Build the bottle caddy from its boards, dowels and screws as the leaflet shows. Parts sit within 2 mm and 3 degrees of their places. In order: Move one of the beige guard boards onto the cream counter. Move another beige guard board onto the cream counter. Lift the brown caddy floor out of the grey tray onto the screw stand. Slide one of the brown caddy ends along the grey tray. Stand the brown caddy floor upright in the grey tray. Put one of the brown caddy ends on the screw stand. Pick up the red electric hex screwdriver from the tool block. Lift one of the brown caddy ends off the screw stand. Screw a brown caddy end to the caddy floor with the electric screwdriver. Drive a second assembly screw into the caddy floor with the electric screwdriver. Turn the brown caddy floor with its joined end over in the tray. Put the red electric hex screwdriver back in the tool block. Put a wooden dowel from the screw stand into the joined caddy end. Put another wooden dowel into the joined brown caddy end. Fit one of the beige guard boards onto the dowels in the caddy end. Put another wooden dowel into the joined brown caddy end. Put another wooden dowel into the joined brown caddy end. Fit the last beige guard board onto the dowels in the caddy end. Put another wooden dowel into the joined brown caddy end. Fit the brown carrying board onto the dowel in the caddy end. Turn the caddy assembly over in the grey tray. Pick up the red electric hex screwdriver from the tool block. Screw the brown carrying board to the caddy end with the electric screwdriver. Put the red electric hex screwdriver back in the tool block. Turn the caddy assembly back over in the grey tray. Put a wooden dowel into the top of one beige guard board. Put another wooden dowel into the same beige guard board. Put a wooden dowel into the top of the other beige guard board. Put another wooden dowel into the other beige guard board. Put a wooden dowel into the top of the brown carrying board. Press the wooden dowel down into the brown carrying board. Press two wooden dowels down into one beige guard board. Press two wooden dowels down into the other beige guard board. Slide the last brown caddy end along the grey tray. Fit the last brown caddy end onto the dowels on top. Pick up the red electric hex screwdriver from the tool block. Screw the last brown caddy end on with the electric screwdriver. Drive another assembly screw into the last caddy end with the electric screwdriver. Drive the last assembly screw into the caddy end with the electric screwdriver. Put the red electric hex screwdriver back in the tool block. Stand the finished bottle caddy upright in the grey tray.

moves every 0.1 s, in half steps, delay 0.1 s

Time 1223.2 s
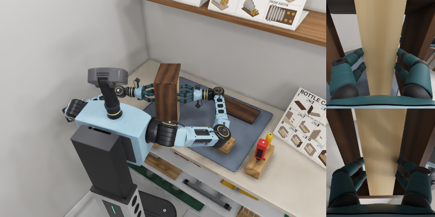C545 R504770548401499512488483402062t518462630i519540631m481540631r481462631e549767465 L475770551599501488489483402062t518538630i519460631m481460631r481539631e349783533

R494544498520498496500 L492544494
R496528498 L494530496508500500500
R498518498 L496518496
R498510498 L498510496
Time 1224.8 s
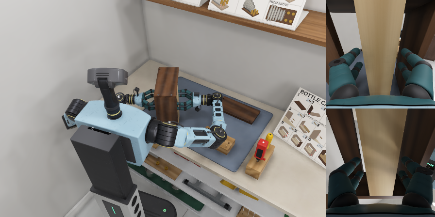C545 R503780548400499509491501400088t518448631i519553631m481553632r481449631e545772467 L474780550600501491491500400087t519552631i519448631m481447631r481551631e349789526

Ri500499500
Li500501500
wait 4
R500498496 L500498500
hold
hold
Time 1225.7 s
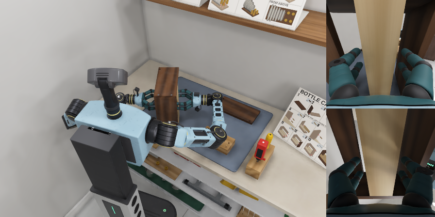C545 R503780548400499509491501400087t519449631i519552631m481552631r481449631e545772467 L474780550600501491491500400086t519552631i519449631m481448631r481551631e349789526

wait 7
R500498498
R510498498 L490498498
R520498496 L478498500
R536500494 L460498500
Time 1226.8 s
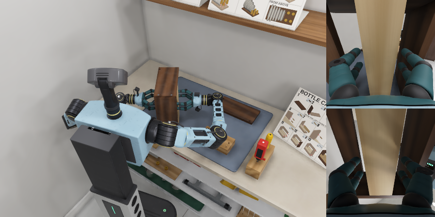C545 R504780547400499509491501400087t519449631i519552631m481552631r481449631e545771467 L474780550600501491491500400086t519552631i519449631m481448631r481551631e349789526

R546500494 L450498502
R552500494 L444500502
R550498494 L448500502
R534498494 L462498500
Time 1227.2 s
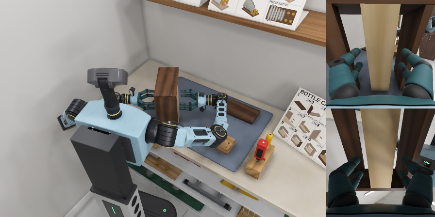C545 R511780547400499509491501400087t519449631i519552631m481552631r481449631e546770468 L466780551600501491491500400086t519552631i519449631m481448631r481551631e343787522

L480498500
R504498498
hold
hold
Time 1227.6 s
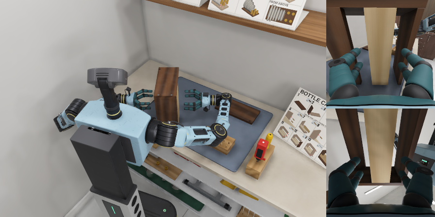C545 R516780546400499509491501400087t519449631i519552631m481552631r481449631e546769469 L462780551600501491491500400086t519552631i519449631m481448631r481551631e340786520

hold
R510492476492500492500t500513501i500488500m500489500r500512500
R522484452486502486500
R535476424478502478500t500512500i500488500m500489500r500511500
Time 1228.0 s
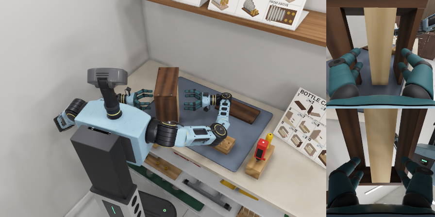C545 R516780546400500509491500400082t519451631i519550631m481550632r481451631e546769469 L462780551600501491491500400086t519552631i519449631m481448631r481551631e340786519

R543470406472504474500t500504500i500495500m500491500r500504500
R551466390466504468500t500503500i500495500m500496500r500505500
R559466378464506464500t499500500i500499500m500500499r500501500
R563472370462506462500t500507499i500490499m500492499r500510499
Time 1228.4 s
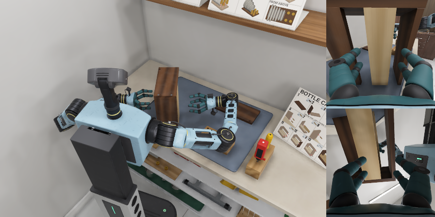C545 R523776531402516511487486402060t519462631i519539631m481538632r481461631e553761453 L462780551600501491491500400086t519552631i519449631m481448631r481551631e340786519

R565478364462508462500t500501500i500499500m500499500r500501500
R565484360462510462500t500508499i500488499m500488499r500511499
R565490360464514462500t500498500i500502500m500501500r500498500
R565492360466516462500
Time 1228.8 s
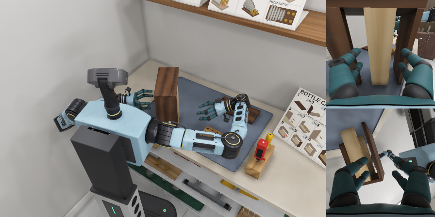C545 R535773509409540510476469408051t519466631i519533631m481534631r481466631e556744433 L462780551600501491491500400086t519552631i519449631m481448631r481551631e340786519

R565494360468518462500e457396410
R565494358468520462500
R565494358470522464500
R565494358470522464500
